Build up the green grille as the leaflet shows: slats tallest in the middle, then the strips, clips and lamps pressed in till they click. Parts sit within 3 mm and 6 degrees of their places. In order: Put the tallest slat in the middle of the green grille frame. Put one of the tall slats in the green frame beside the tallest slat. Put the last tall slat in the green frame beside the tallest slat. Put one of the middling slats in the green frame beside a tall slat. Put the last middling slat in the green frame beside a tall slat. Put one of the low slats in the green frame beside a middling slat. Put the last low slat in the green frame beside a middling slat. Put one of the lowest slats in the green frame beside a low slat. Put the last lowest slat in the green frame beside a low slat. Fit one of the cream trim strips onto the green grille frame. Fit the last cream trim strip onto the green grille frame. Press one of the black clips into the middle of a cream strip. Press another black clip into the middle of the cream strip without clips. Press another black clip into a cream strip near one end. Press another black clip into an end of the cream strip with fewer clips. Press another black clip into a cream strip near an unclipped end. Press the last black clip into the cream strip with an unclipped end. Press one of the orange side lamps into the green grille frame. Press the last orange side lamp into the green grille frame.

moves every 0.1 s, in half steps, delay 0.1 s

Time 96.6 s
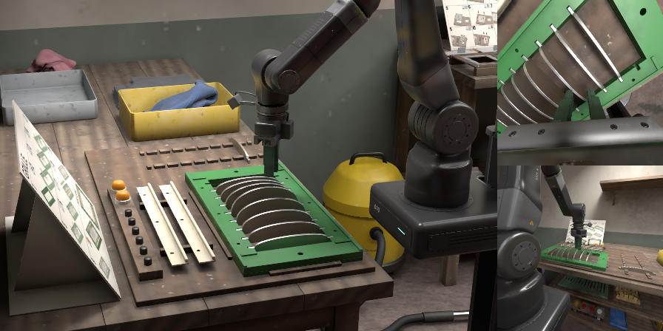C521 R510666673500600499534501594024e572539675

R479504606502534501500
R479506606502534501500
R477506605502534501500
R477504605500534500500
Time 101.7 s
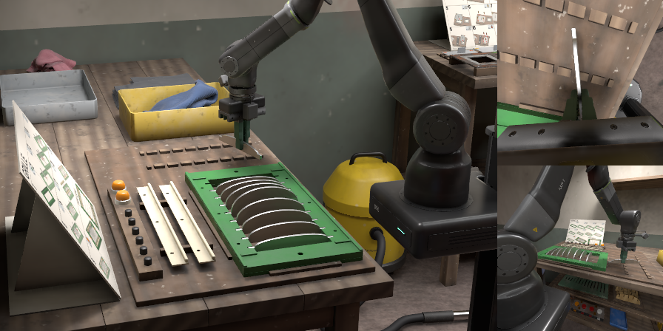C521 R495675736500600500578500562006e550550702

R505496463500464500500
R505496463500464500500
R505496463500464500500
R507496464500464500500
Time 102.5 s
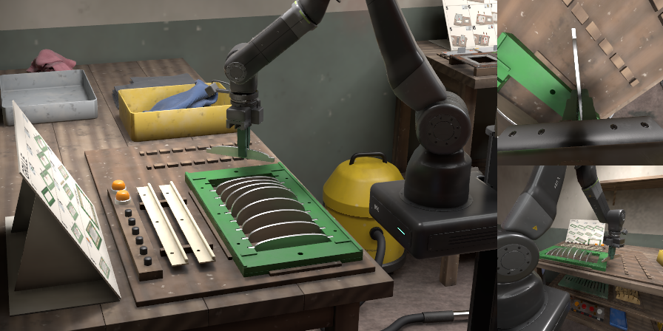C521 R496674720500600500533500594006e553547694

R505498463499464502500
R504498465500464500500
R505498463500464500500
R507498464500464500500
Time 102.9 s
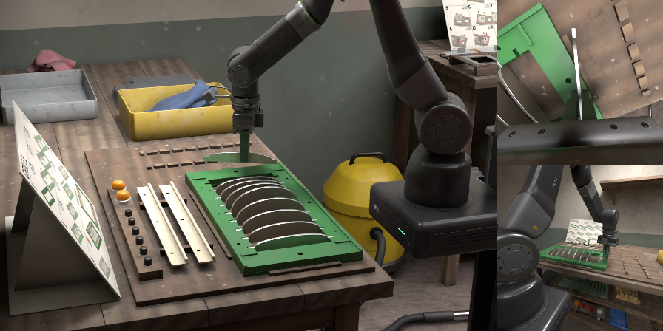C521 R496674712500600500505500600006e554546690

R507498464500464500500
R505500463500468500500
R504502460500474500500
R504504460500482500500
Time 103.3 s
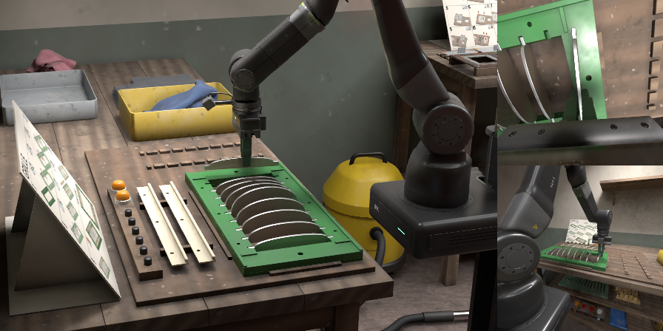C521 R497674705500600500481500598006e555545686

R504508465
R504508476
hold
hold
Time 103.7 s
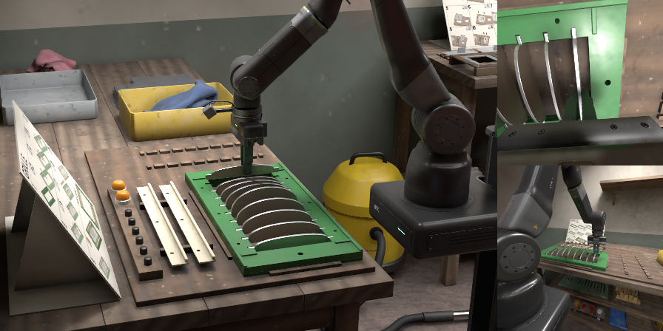C521 R498676696500600500471500596006e555546683

hold
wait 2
R502500501
hold
hold
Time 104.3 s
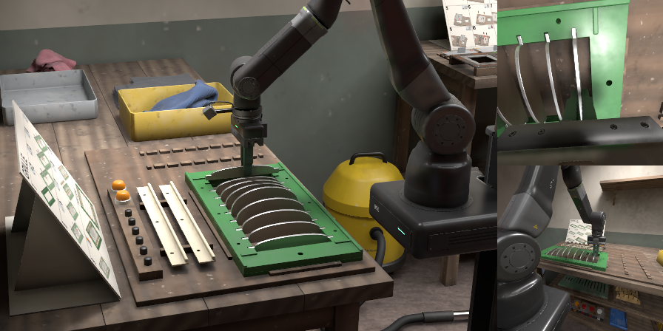C521 R498676696500600500471500596006e554546683

hold
R503504499
R503512499499498502500
R502516501
R502514501500500500500
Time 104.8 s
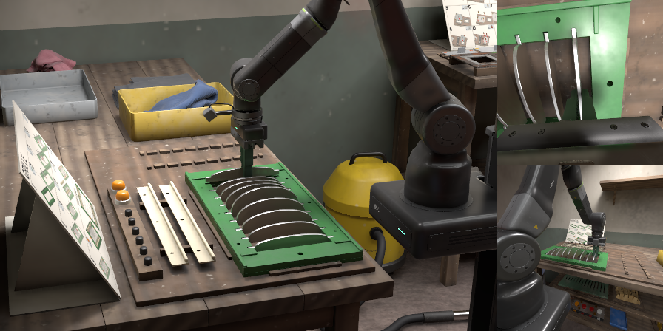C521 R498678696500600500470500595006e553546683

R502514501
R503512499
R503506499
hold
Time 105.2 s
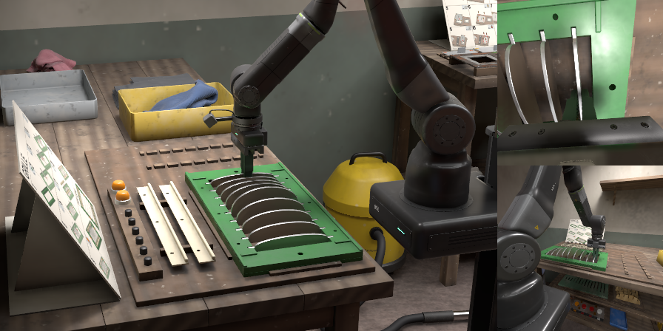C521 R498681696500600500470500595006e551548683

hold
R502500501500500500510
R502500501500500500507
hold
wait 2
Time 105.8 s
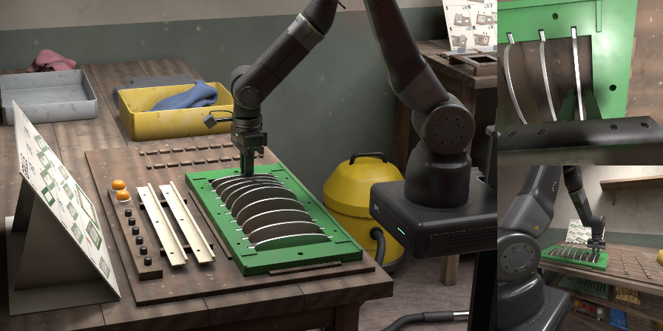C521 R498682696500600500470500595016e551548683

hold
R503492499
R503482499
R503468499
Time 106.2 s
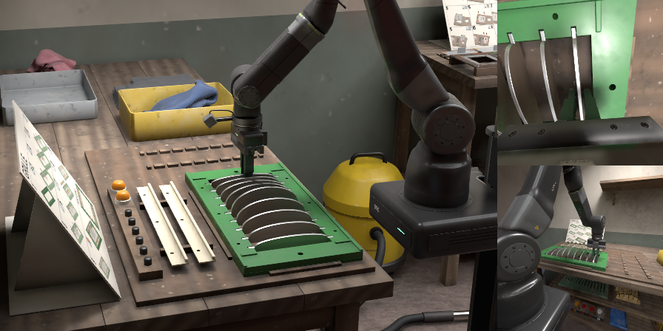C521 R498681696500600500470500595013e551548683

R500456500
R500454496500504500506
R496458490500508500500
R487466479500516500500
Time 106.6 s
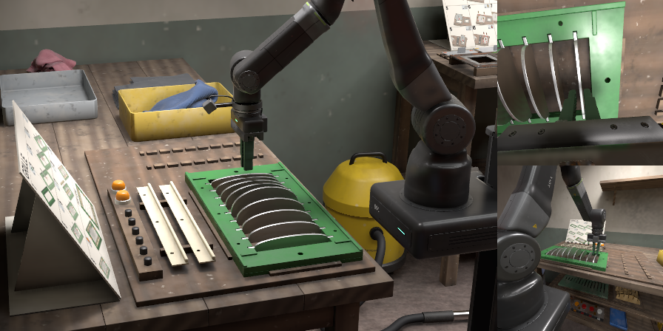C521 R498672696500600500472500596013e557544683

R481478468500528500500
R477488462500536500500
R476494459500538500500
R476496459500536500500
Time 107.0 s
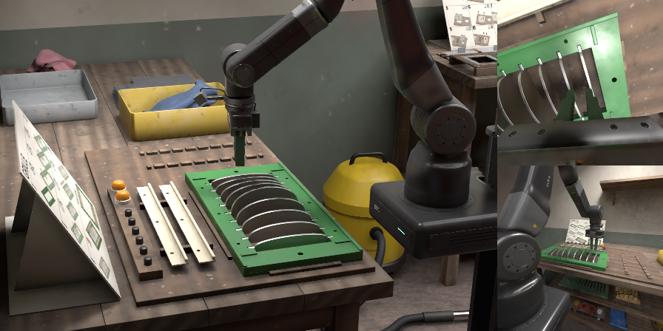C521 R493667689500600500494500600019e559544680

R475496461499536502500
R475498461499536502500
R478500460500536500500
R476500459500536500500
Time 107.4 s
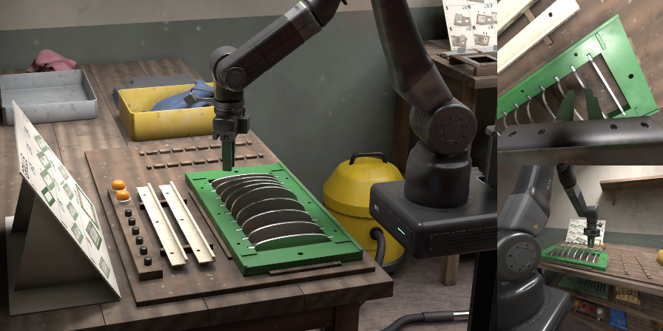C521 R487667680500600500522500597019e556545676

R476500459499536502500
R477500462499536502500
R477500462500536500500
R475502461500536500500
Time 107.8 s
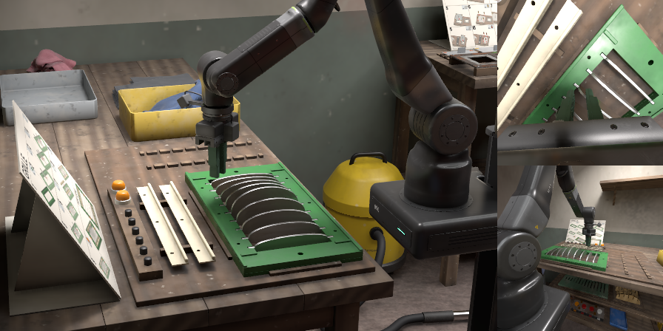C521 R481667671500600500549500587019e552548672

R476502459500536500500
R478502460500536500500
R477502462499536502500
R477506462499536502500
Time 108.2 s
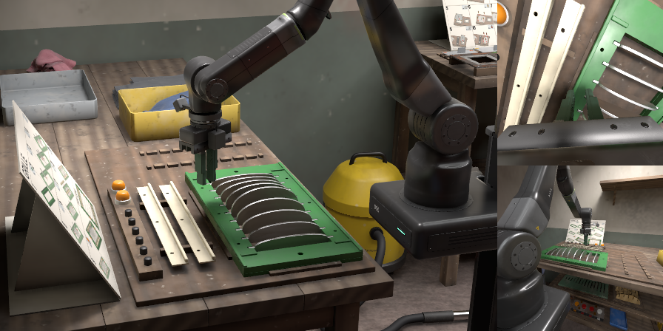C521 R475668662500600501571499570019e548551667

R475506461497536501500
R477510462498536499500
R479512463500536500500
R481516468500534500500
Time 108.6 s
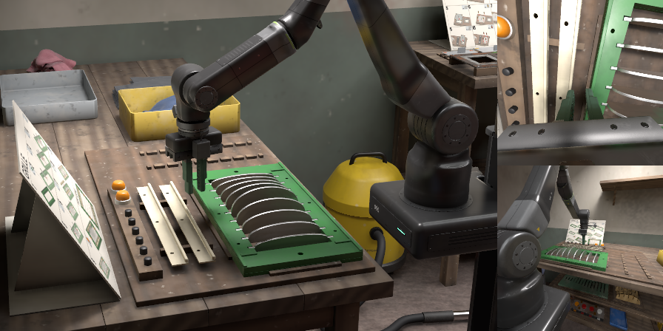C521 R470670653500600500588499547019e544555663

R486520477499530502500
R494518489499520502500
hold
hold
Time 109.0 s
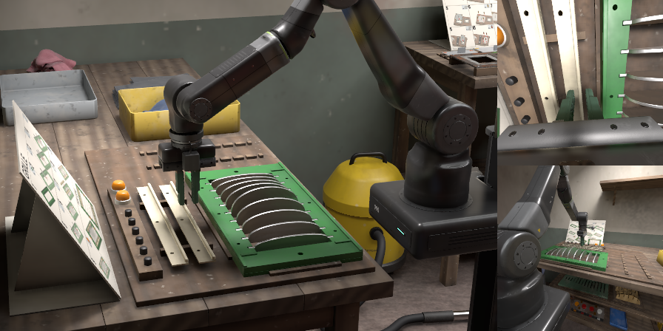C521 R467674649500600500596500530019e540559660

R502498501500500500500
hold
hold
R500508500
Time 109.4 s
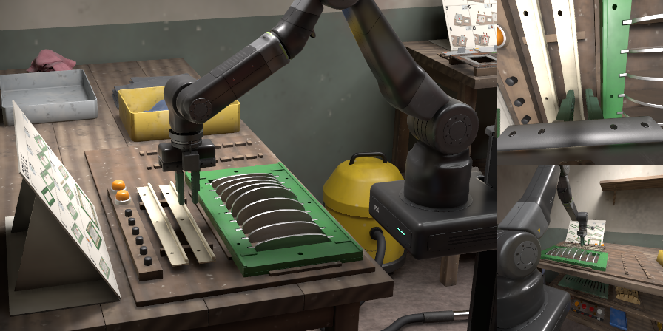C521 R467674649500600500596500529019e540559659

R500518500
R503524499
R503524499
R502516501
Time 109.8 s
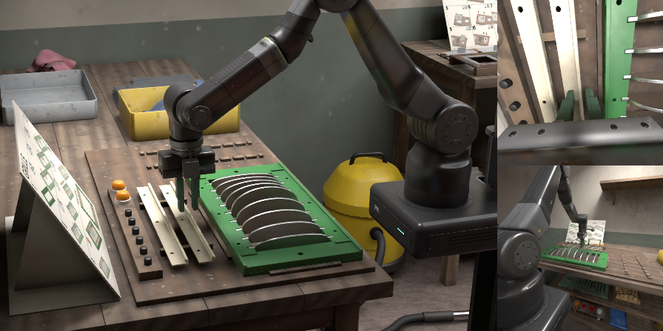C521 R467679649500600500596500530019e538561659

R502506501
R502500501
R502498501500500500482
hold
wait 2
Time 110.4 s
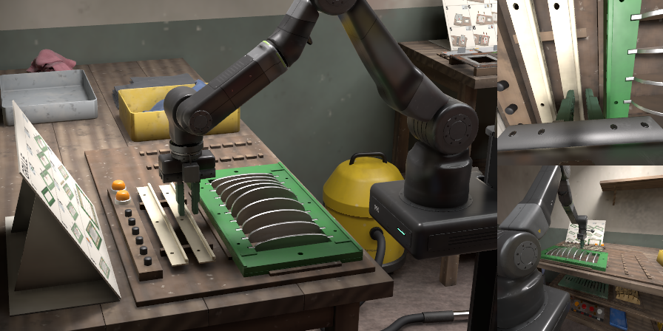C521 R467680649500600500596500530019e537562658

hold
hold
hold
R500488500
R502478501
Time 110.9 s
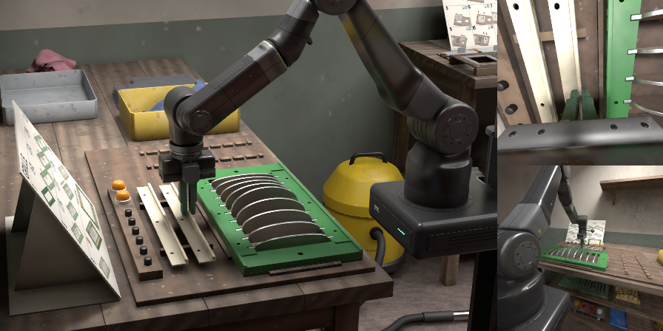C521 R467680649500600500596500530007e537562658

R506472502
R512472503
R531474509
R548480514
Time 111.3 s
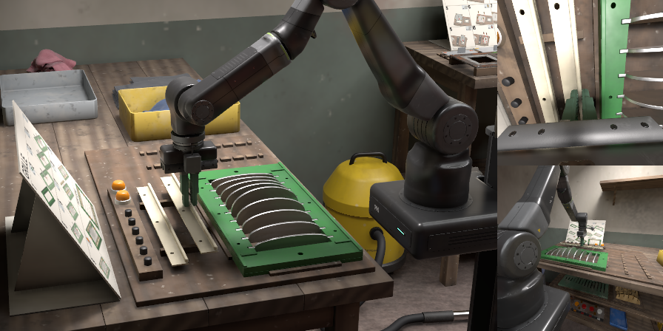C521 R469674649500600500596500530007e540559659

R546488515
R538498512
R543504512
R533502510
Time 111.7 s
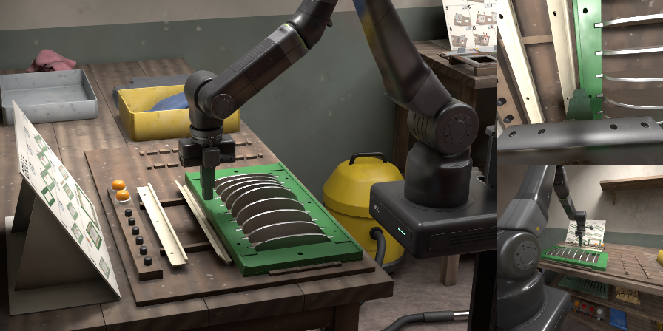C521 R478673652500600500596500530000e547554662

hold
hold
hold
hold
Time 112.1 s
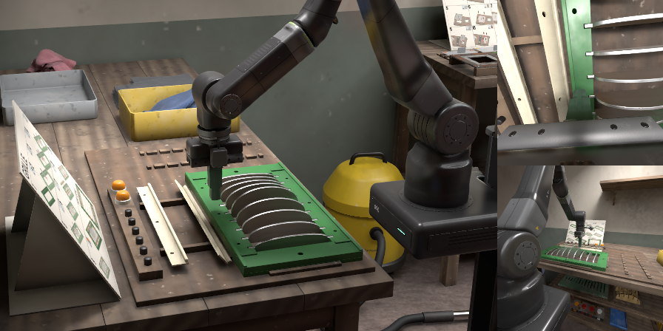C521 R481673653500600500596500530000e549552662

R494498498503500488518
R484498496508500477500
R476500494511500470500
R475498492510500467500
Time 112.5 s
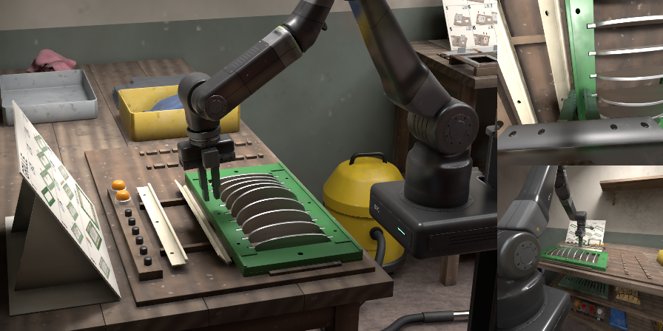C521 R479673652512599504595488529018e544555661

R473500491510500465500
R475502494511500463500
R475504494511500463500
R475506494510500465500
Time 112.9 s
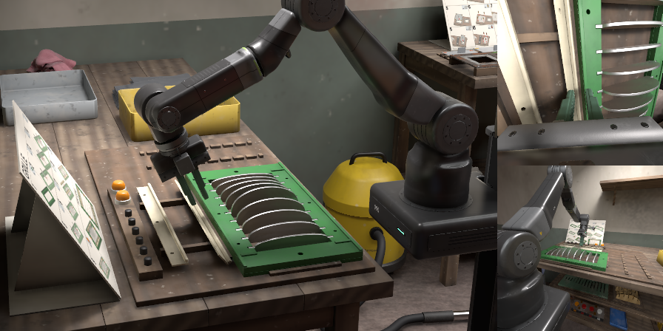C521 R472673650538592512588460527018e530569656

R479506493509500469500
R484506496508500475500
R492504499504500484500
hold
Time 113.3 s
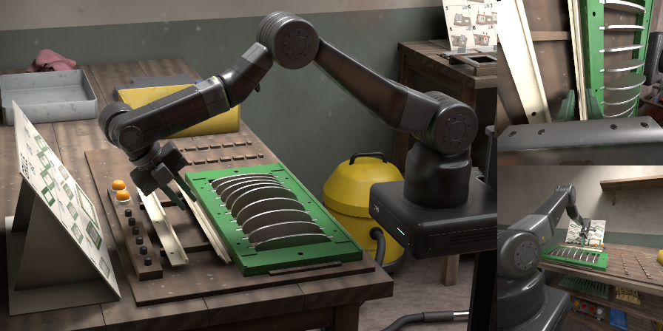C521 R468675649555581518578442524018e518587652

hold
hold
R506508501
R512518503
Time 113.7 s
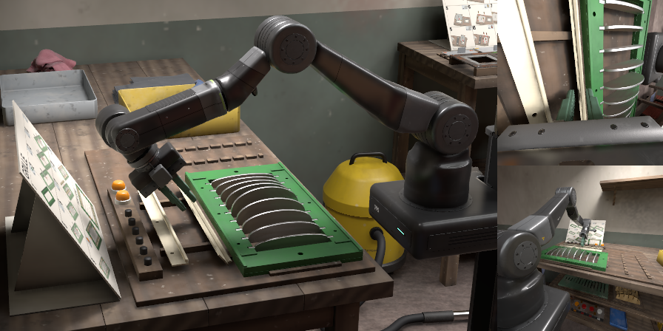C521 R468675649558580518576440524018e517589652

R516522504
R516520504
R512512503
R507504503
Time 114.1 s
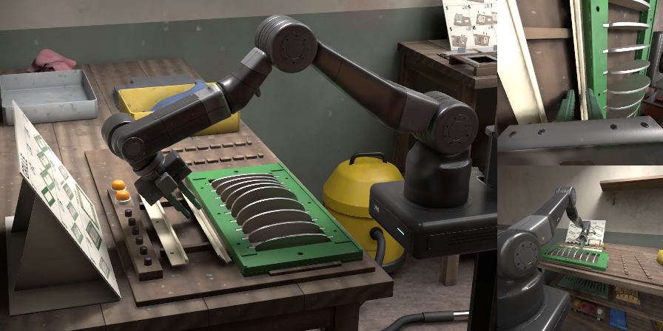C521 R470680649558580518576440524018e517589652

R504500502
hold
R502500501500500500482
hold
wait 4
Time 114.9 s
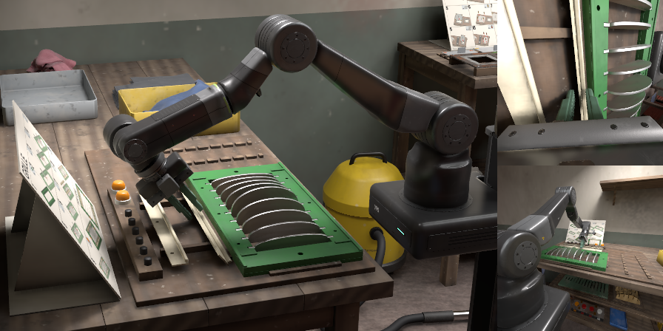C521 R471680650558580518576440524018e517589652

hold
hold
R502496501
R500488500
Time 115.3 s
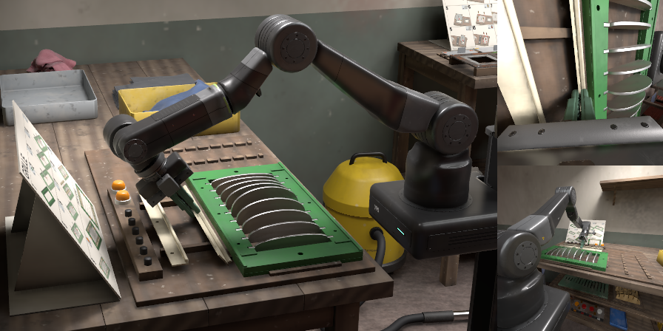C521 R471680650558580518576440524003e517589652

R500480500
R496476498
R490476498
R486486496
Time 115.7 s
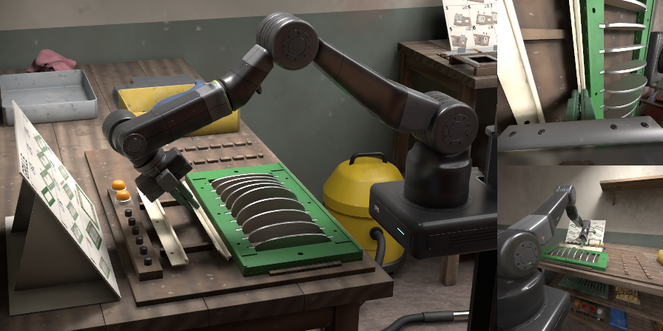C521 R470677649557580518576440524003e518587652

R488498497
R492506499
R498508499
hold
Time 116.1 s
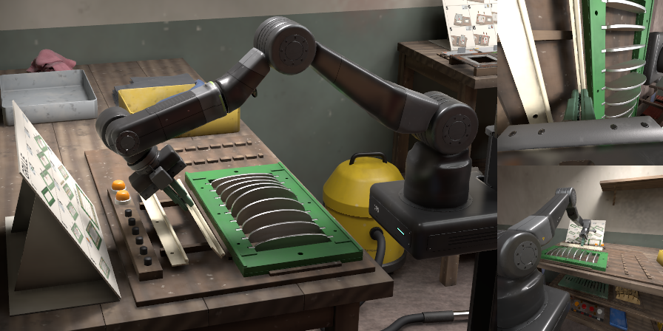C521 R467676649558580518576440524003e517590652

R502500501
hold
hold
R502498501500500500523
hold
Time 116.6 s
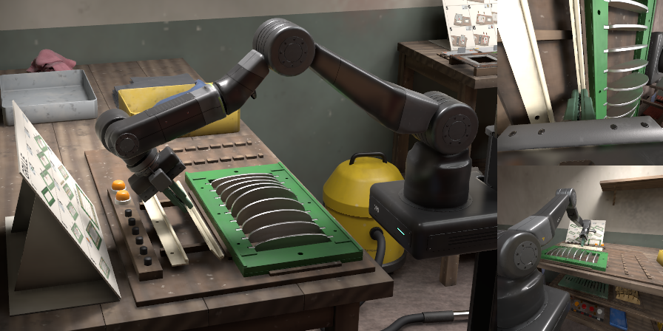C521 R467677649557580518576440524003e516591652

hold
hold
R502500501500500500523
hold
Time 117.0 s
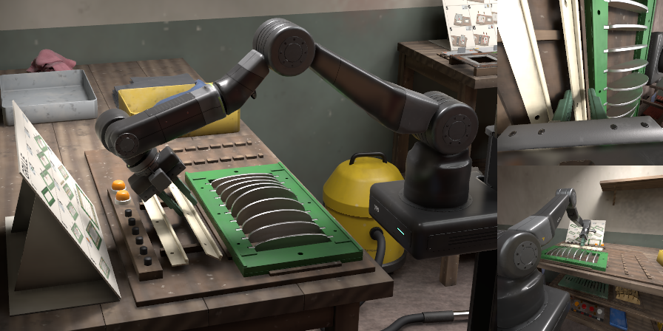C521 R467677649557580518576440524036e516591652

hold
hold
R502496501
R496488498
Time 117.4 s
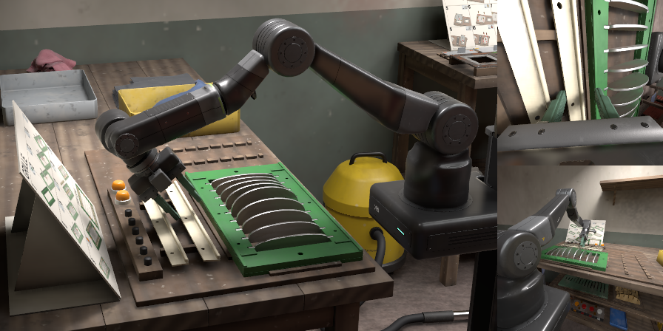C521 R467677649557580518576440524049e516591652

R491480496499500502469
R493480497497500512500
R498486499493500521500
R506492502490500528500
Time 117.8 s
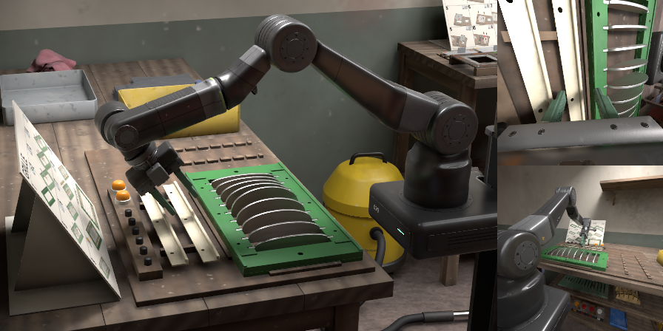C521 R465674648553583517580445525049e517589652

R507498503490500533500
R509498504490500535500
R509500504489500537500
R509500504489500537500
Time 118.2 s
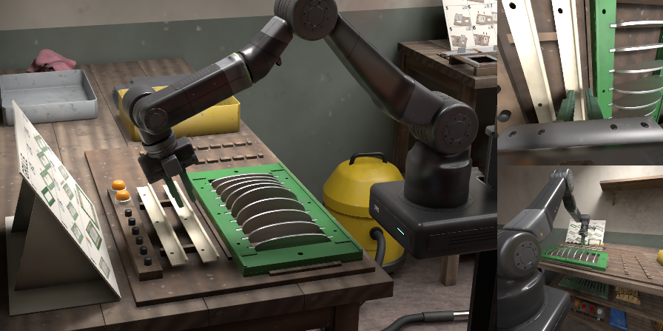C521 R467674648530595510591468528018e527574655

R510500502490500535500
R510498502490500533500
R510498502490500528500
R506498502495500517500
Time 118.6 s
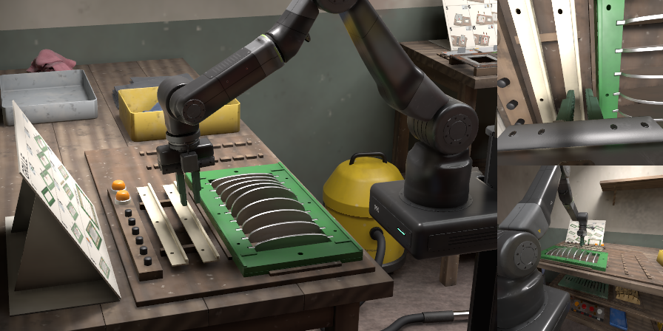C521 R469674649505600502595495530018e538561659

hold
R500498500499500502500
hold
R504498502
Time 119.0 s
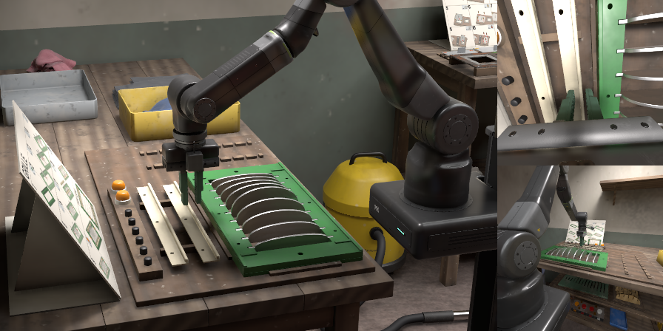C521 R469674649500600500596500530018e541558660

hold
R502508501
R502518501
R502524501
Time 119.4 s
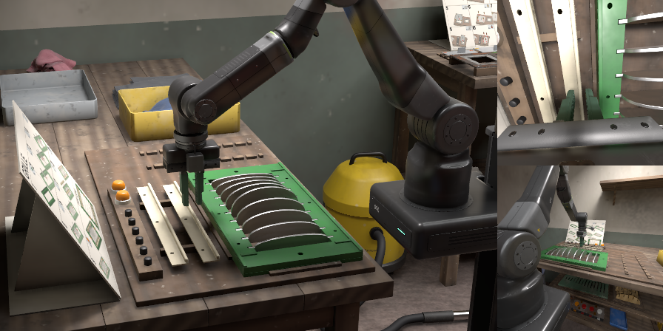C521 R469676649500600500596500530018e541558660

R502524501
R502516501
R502506501
hold
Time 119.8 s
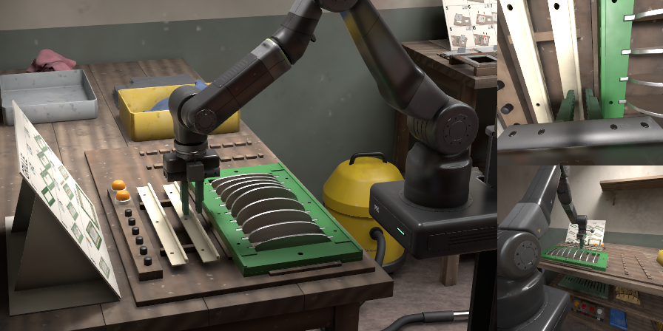C521 R469680649500600500596500530018e539560659

R502500501
R502500501500500500482
hold
hold
hold
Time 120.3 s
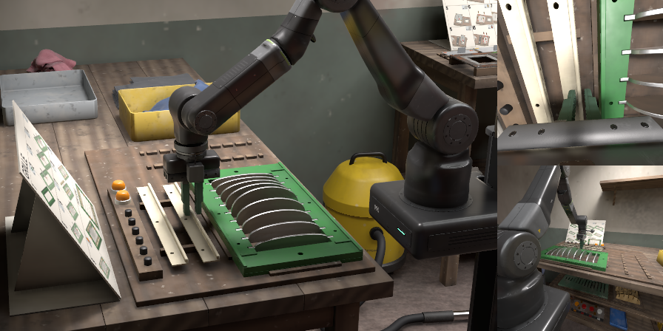C521 R469680649500600500596500530006e539561659

R502496501
R502486501
R502474501
R509468504
